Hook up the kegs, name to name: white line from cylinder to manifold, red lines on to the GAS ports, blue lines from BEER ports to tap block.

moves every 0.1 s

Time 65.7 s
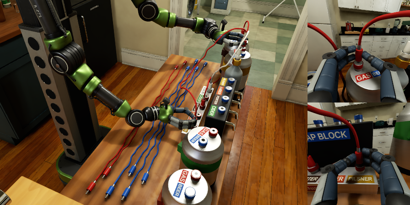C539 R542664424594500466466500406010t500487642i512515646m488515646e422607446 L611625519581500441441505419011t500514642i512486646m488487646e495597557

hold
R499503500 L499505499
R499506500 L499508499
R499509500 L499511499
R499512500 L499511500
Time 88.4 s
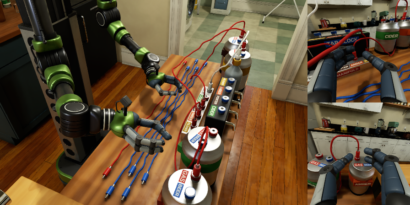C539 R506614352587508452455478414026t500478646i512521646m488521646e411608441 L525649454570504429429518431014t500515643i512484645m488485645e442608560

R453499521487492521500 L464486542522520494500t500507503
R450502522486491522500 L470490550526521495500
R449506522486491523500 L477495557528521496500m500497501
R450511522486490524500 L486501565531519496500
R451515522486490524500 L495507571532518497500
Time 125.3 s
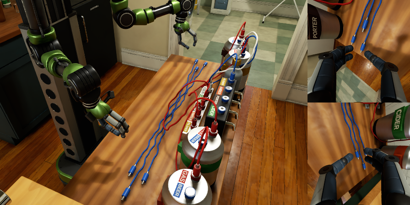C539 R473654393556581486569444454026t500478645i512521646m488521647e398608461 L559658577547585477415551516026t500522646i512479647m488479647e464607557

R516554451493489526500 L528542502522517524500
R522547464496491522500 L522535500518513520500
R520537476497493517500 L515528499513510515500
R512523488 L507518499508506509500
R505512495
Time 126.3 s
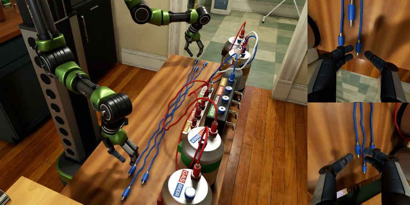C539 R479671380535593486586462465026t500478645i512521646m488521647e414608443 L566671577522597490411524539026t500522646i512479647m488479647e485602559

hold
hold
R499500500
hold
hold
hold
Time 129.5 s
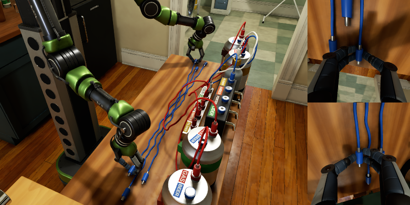C539 R483682379518598492590480462010t500488641i512516646m488515646e426604432 L568682576512599495409513539011t500515642i512487646m488487646e498595559

Ri500477489 Lt500474487
hold
R502505500 L501505499
R500497501499501497500 L498497500498499497500
R498487502499501494500 L493488503496498494500
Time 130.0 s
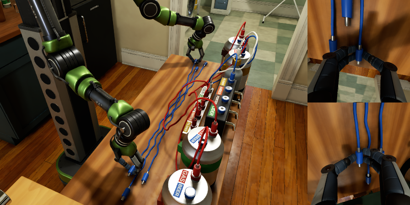C539 R483682379520598491590478461010t500488642i512516646m488515646e426605433 L568682576514599494409515539011t500515642i512487646m488487646e497596559

R497477503499503490500 L484478506493497490500
R495467504500505486500 L472468509490495486500
R494463506501508482500 L459460508486493482500
R496462506502510480500 L450455503484491479500
R500460505504511478500 L447449493482490477500
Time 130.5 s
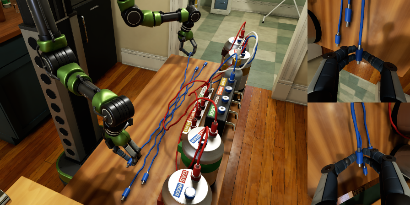C539 R482670381538592489580461454010t500488642i512516646m488515646e416607440 L557669579535592481412539527011t500515642i512487646m488487646e474605559

R504458504505512477500 L447445480481490477500
R507457502507513476500 L453443466479489479500
R509457502508513476500 L460442454478490481500
R510459501509513478500 L470444444478491484500
R511460501509512479500 L478447437478492486500
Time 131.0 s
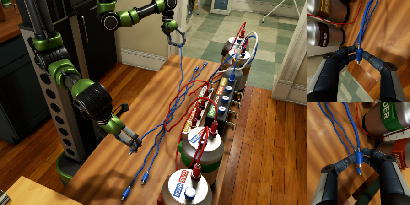C539 R486653382563577488555445437010t500487642i512516646m488515646e410608446 L541647563560572466423564501011t500515642i512487646m488487646e445608549

R512463501510511481500 L485451431478494489500
R513466500510509483500 L490454427478496492500
R514468499510508484500 L493458425478497495500
R515469498510508485500 L494460423478498497500
R516470498510508485500 L495463422478499499500
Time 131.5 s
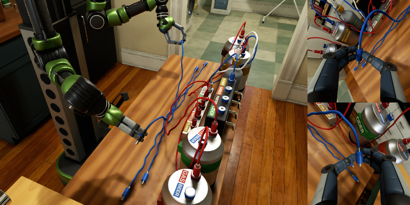C539 R492640381577563489534445424010t500487642i512516646m488515646e409608446 L539630534569555453430568477011t500515642i512487646m488487646e431606547

R516471498511507486500 L495466420478500500500
R517472498511507486500 L497469419478500501500
R519473497511507486500 L499471419478500501500
R520474496510507486500 L501473418478500501500
R521475496510506486500 L502474417478500501500
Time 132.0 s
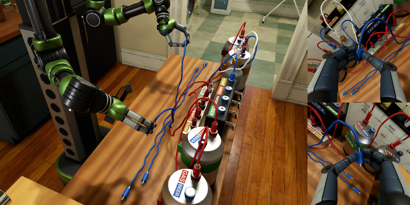C539 R500629380586549489516452414010t500487642i512516646m488515646e410608444 L539618503569540440430558459011t500515642i512487646m488487646e429606554

R522476495510506486500 L503476416478499502500
R523478495511506486500 L503478416477499502500
R524479494511506486500 L504480416477498503500
R525480494511506486500 L506483415476498503500
R526482493510506486500 L508486415476498503500
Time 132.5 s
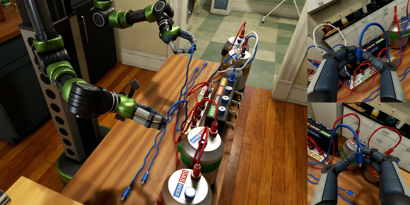C539 R510620377593535487501463407010t500487642i512516646m488515646e413608440 L541610470570524433430541442011t500515642i512487646m488487646e439607558

R527484493510506485500 L510488414476497503500
R529486491511506485500 L513492415477496503500
R531488490511506484500 L517497415478495503500
R533490489512506484500 L521505417479495503500
R535492489512506484500 L526513420481494503500
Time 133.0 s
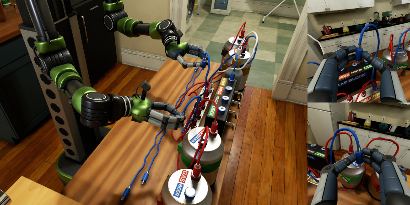C539 R522615373597517484488479403010t500487642i512516646m488515646e416607436 L548608437574506433433519428011t500515642i512487646m488487646e455608548

R535495488512505484500 L530524429484494504500
R534499489511505485500 L533533439487493504500
R530504490509504487500 L533540454491493504500
R525510492508503490500 L530543468494493503500
R518516495505502493500 L523541482497494502500
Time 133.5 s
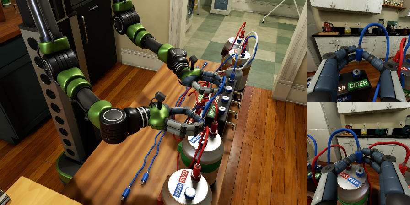C539 R535616368598502480480495402010t500488642i512516646m488515646e422605430 L561621416579499439439505421011t500515642i512487646m488487646e470604529

R511518497503501496500 L516534492
R506514500 L509523498500497501500
hold
hold
hold
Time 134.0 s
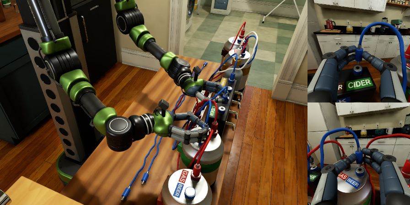C539 R537620368598500479479497402010t500488642i512516646m488515646e425604428 L564629414581500442442504419011t500515642i512487646m488487646e475601524

hold
hold
hold
hold
R499499503
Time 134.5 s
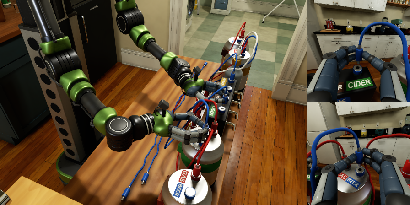C539 R537620368598500479479497402011t500488642i512516646m488515646e425604428 L564629414581500442442504419011t500515642i512487646m488487646e475601523

hold
L499499502
hold
L500499502
hold
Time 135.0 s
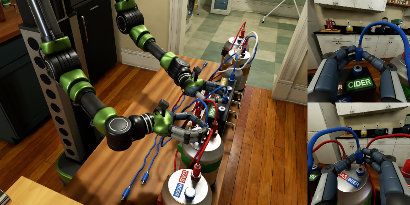C539 R537620368598500479479497402011t500488642i512516646m488515646e425604428 L564629414581500442442504419011t500515642i512487646m488487646e475601523

hold
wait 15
R500503501 L499503503
R500507501 L498507504
R500509501 L498510503
R500510501 L499510502
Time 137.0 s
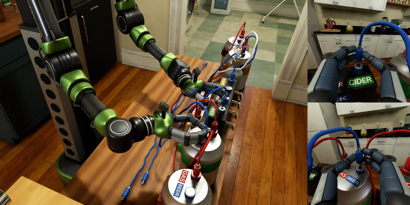C539 R537622368598500479479497402011t500488642i512516646m488515646e425604428 L564632415581500442442504419011t500515642i512487646m488487646e475601523

R500509501 L499510501
R500509501 L499509502
R499506502 L499507502
R499504502
hold
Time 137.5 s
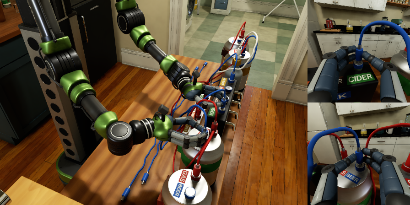C539 R537625368598500479479497402011t500488642i512516646m488515646e426603427 L564634415581500442442504419011t500515642i512487646m488487646e476600522

hold
R500502501501500500500
hold
hold
hold
R500504502 L500505501
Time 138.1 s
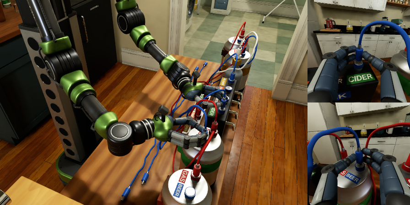C539 R537625368598499479479498402011t500488642i512516646m488515646e426603427 L564634415581500441442504419011t500515642i512487646m488487646e477600522

R500508502 L500508501
R500511502 L500511502
R500511501 L500511502
R500513501 L499513502500500501500
R500515501 L500515502
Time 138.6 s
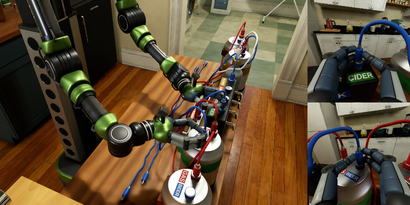C539 R537626368598498479479497402011t500488642i512516646m488515646e427603426 L564635415581499441442504419011t500515642i512487646m488487646e478599520

R500515501 L500515501
hold
hold
hold
hold
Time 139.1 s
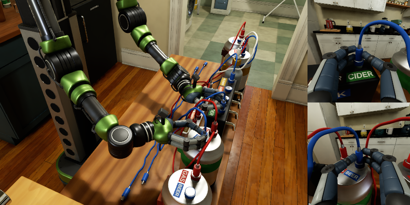C539 R537628368598498479479497402010t500488642i512516646m488515646e427602425 L564637415581498441441504419011t500515642i512486646m488487646e479598519

R500505501501500501500 L499505502501500501500
R500500502500500500500t500523488i500477490m500476489 L499500502500500500500t500480491i500517492m500518492
R500499502t500516493i500484493m500483492 Lt500493498i500506498m500506498
Rt500501500i500496498m500496498 L498500502t500501500i500499500m500499500
Rt500491503i500505500m500506500 Lt500502500i500498500m500498500
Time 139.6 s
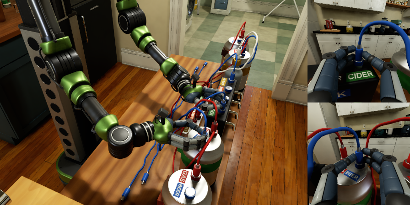C539 R537627368598498479479497402012t500486642i512516646m488516646e426603426 L564636415581498441441504419014t500516643i512485646m488485647e478599520

Rt500489504i500506501m500507501 L499500502t500503500i500497500m500497500
Rt500488504i500506501m500507501 Lt500503500
Rt500494502m500506501 L499499502
Rt500499500i500501500m500502500
Lt500499500
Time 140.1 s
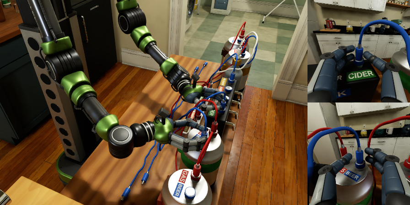C539 R538628368598498479479497402030t500476646i512522647m488523647e426603426 L564637415581498441441504419020t500519643i512482646m488483647e477599521

Lt500497500
R499499501m500499500 Lt500498500i500498500m500498500
Lt500502501i500497500m500496500
R498499501 L499499502i500497500m500496500
R489497503 L491498507t500503501
R478495506 L482495513500501500500t500503501i500498500m500498500
